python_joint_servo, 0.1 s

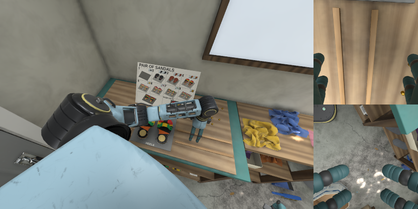R joints -15 73 -18 129 47 -69 46, 343 -316 959, 18 0 -98, 98 -1 18, 38, tips 19 -27 111, 19 27 111, -19 27 111, -19 -26 111. L joints 29 17 -43 93 32 -103 -104, 453 95 963, 0 -1 -100, 85 53 0, 112, tips 18 66 131, 19 -65 131, -19 -66 131, -19 65 132. Torso joints 872. Base. Head 46 53. Camera 107 47 1564, 42 43 -80, 71 -70 -1
right.servo_j([-0.267, 1.273, -0.313, 2.246, 0.827, -1.197, 0.808])
right.gripper.move(0.038)
right.move_thumb(0.019, -0.027, 0.111)
right.move_index(0.019, 0.027, 0.111)
right.move_middle(-0.019, 0.027, 0.111)
right.move_ring(-0.019, -0.026, 0.111)
left.servo_j([0.513, 0.294, -0.750, 1.627, 0.567, -1.795, -1.821])
left.gripper.move(0.112)
left.move_thumb(0.018, 0.066, 0.131)
left.move_index(0.019, -0.065, 0.131)
left.move_middle(-0.019, -0.066, 0.131)
left.move_ring(-0.019, 0.065, 0.132)
torso.move(0.872)
base.move(0.000, 0.000, 0.000)
head.move(0.796, 0.926)

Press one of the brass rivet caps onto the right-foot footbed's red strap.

right.servo_j([-0.270, 1.273, -0.314, 2.263, 0.815, -1.207, 0.824])
right.move_thumb(0.019, -0.026, 0.111)
right.move_index(0.019, 0.028, 0.112)
left.servo_j([0.502, 0.307, -0.743, 1.647, 0.571, -1.796, -1.822])
left.move_index(0.019, -0.066, 0.131)
left.move_ring(-0.019, 0.066, 0.131)
base.move(0.012, -0.021, -0.002)
